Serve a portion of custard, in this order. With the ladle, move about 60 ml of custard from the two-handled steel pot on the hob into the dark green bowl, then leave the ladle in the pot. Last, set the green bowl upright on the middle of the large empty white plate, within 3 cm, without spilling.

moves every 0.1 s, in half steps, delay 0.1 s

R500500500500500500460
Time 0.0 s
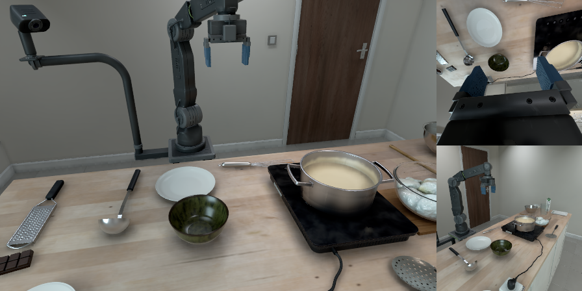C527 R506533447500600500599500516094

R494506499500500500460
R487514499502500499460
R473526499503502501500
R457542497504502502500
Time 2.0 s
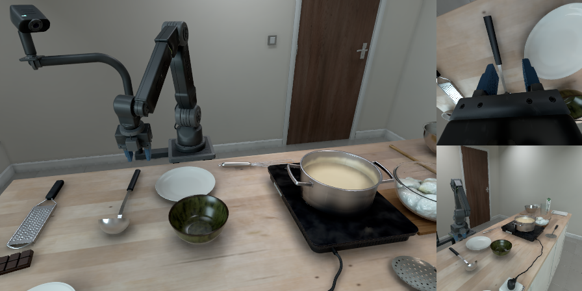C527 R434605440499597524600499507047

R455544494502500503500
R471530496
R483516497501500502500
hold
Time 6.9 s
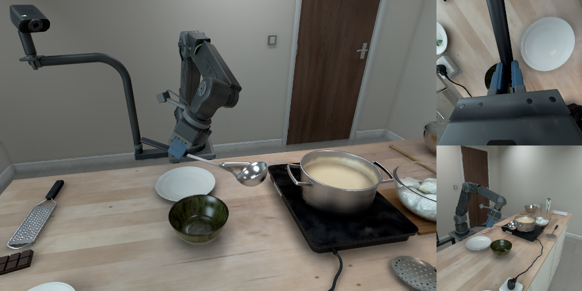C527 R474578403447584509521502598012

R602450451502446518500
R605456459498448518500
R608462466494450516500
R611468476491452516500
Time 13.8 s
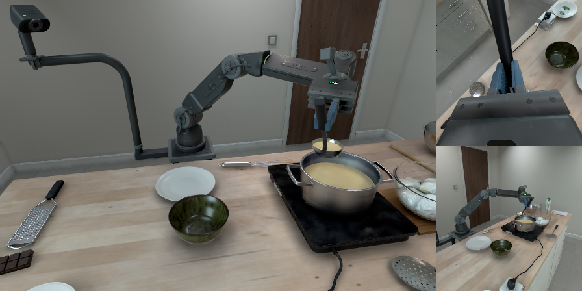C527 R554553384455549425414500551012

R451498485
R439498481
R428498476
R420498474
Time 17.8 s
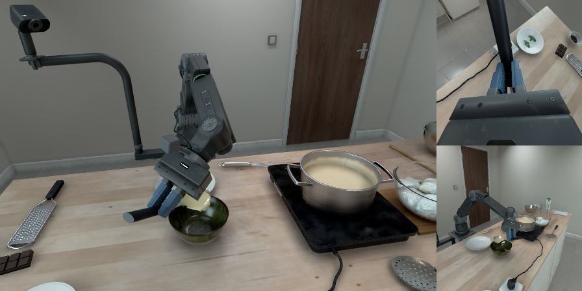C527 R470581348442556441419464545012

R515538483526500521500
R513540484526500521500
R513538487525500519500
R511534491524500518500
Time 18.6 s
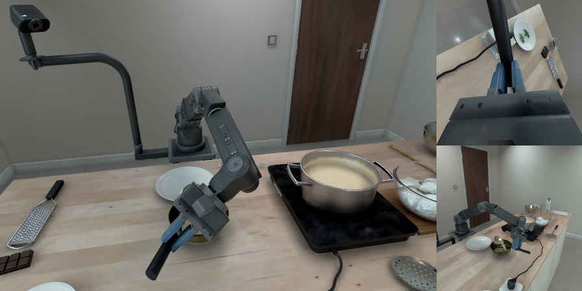C527 R475595343428555459432433529012

hold
hold
R498496501500500500500
R497492502498500497500
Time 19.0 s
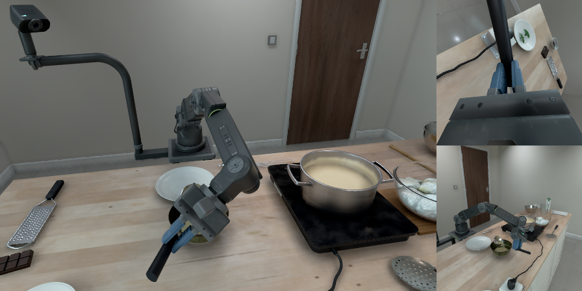C527 R475595343428555459432433529012

R496482505492500491500
R496472508484500487500
R491462511479500483500
R486456514476500478500
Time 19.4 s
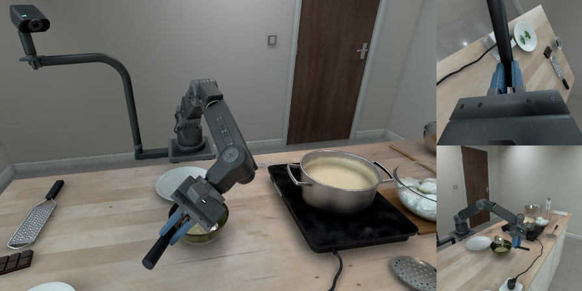C527 R474591344432556454427441535012

R485454517474500476500
R486454522473500477500
R484456523473500477500
R481460522473500477500
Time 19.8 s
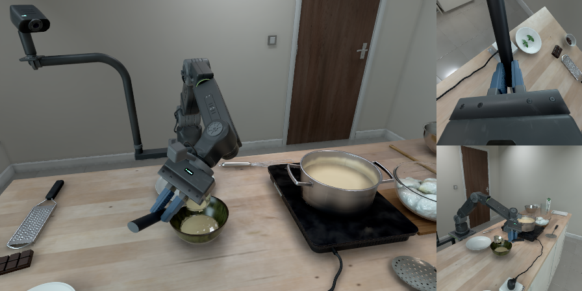C527 R470581348442556442419462545012

R484466523477500480500
R486472522481500482500
R487480516486500486500
R492488510490500492500
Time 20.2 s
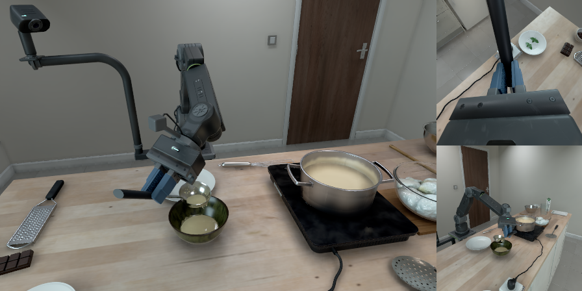C527 R467574352450554432415483549012

R496494505495500496500
R498498501
hold
hold
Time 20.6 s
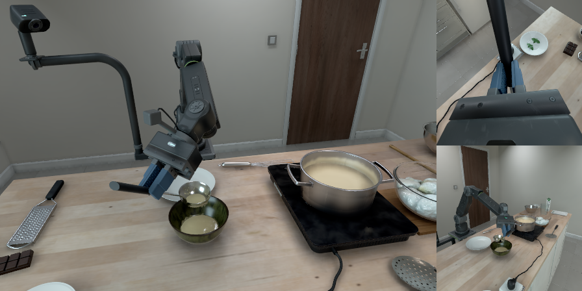C527 R466573353451553430414487550012

hold
R509496503
R522490507499500498500
R543480514498500497500
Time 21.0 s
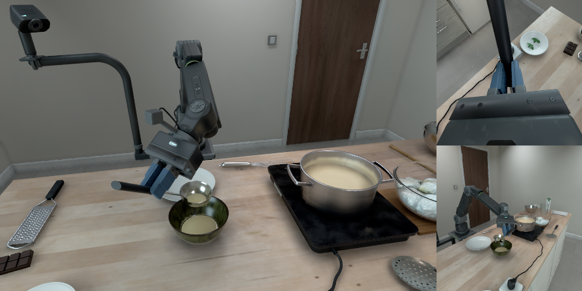C527 R467572354451553430414487550012

R559472520498500497500
R577466525495500496500
R588462530494500494500
R593460531495500496500
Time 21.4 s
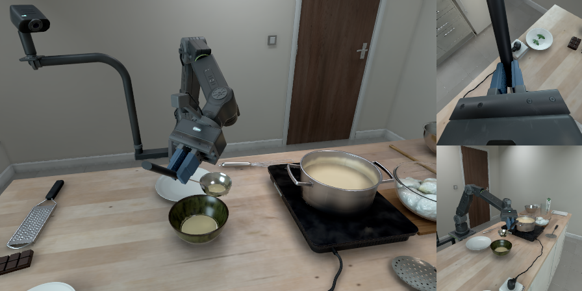C527 R481566358453551428414491550012

R592458530495500496500
R592458530494500494500
R593460531494500494500
R593466531497500495500
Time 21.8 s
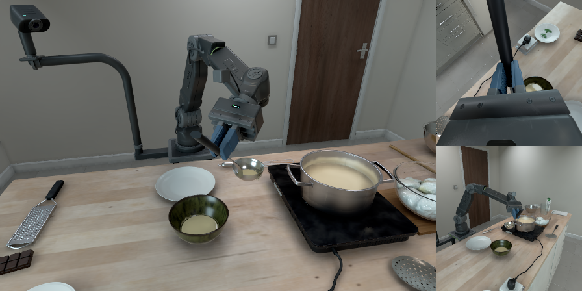C527 R501557365454550426414497551012

R595474530498500497500
R598486531501500497500
R599496530502500496500
R599502530502500496500
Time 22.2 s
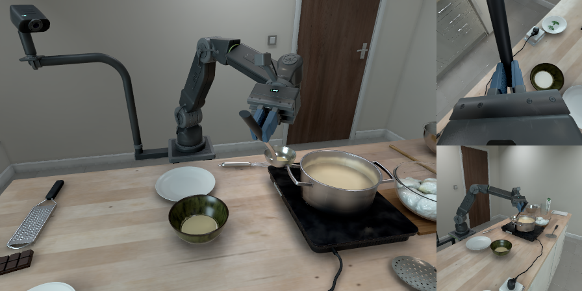C527 R522553372456550426414499551012

R601508529505500497500
R601512529
R595516527505500497500
R585528523507498496500
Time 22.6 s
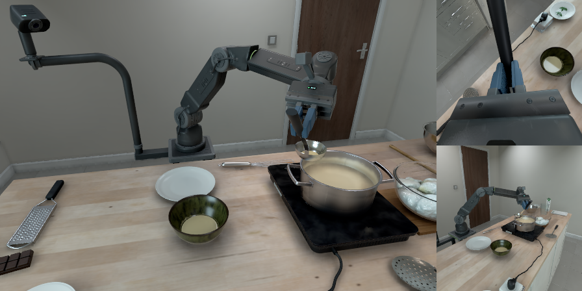C527 R543555379456553427414500551012

R572540514508498494500
R554556505510500493500
R539570498512500492500
R532578493514500493500
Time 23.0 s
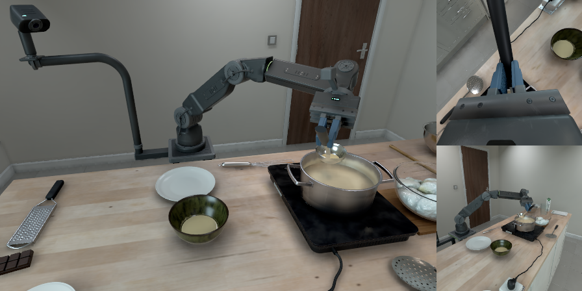C527 R557565382459559431414500551012

R529580493514500493500
R524576493513500491500
R518568495510500493500
R512554497507500496500
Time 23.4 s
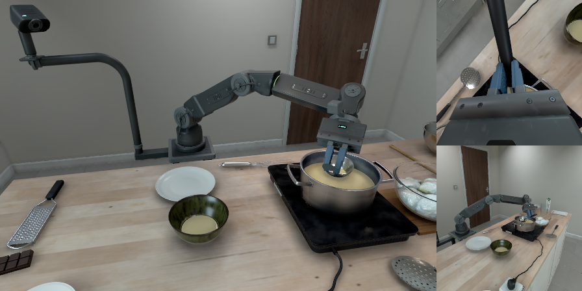C527 R563581380462568437414500551012

R509544499505498497500
R504532499
R500524500500500500500
R499516498
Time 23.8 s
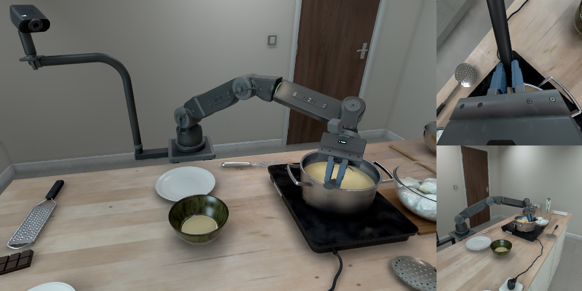C527 R565590380464570439414500551012

R500510500
hold
hold
hold
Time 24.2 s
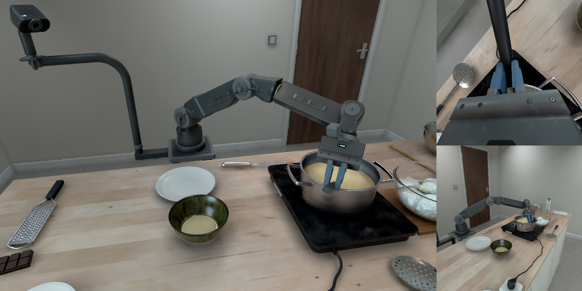C527 R565592380464571439414500551012

R500500500498500501530
hold
hold
hold
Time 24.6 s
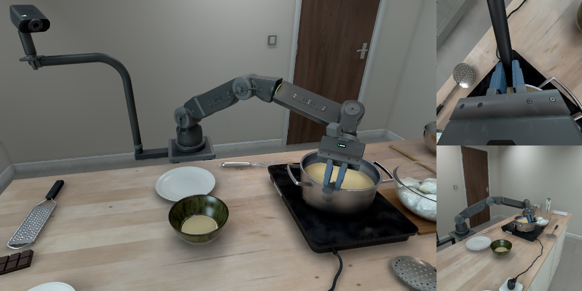C527 R565592380464570439414500551019

hold
hold
hold
hold
